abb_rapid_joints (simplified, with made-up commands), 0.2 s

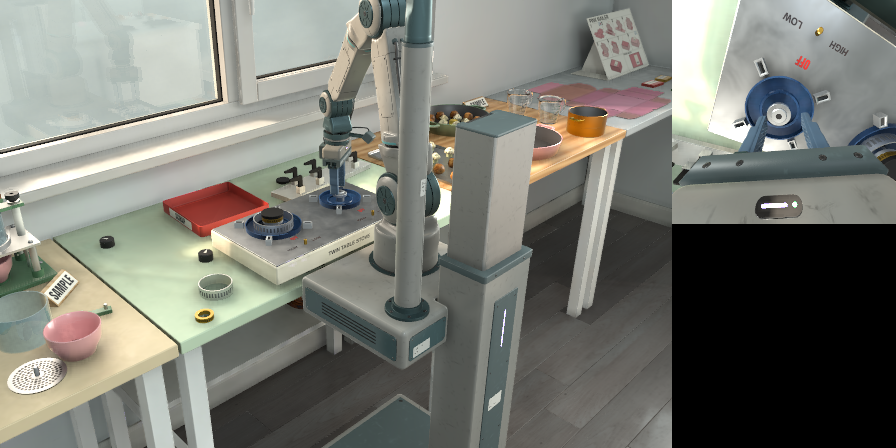R joints 12 9 -5 133 1 38 -49, 385 -98 106, 0 0 -100, -50 86 1, 49. Torso joints 482. Base. Camera -801 1013 795, 66 -61 -44, -69 -73 -1
MoveAbsJ [11.9,8.9,-5.3,133.1,1.5,38.3,-48.5], v10, fine, tool0;
g_MoveTo 48.8;
Set_torso [481.5];
Set_base [0.0,0.0,0.0];

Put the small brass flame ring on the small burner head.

MoveAbsJ [6.6,4.1,-2.4,136.2,0.5,40.1,-39.8], v300, fine, tool0;
g_MoveTo 55.8;
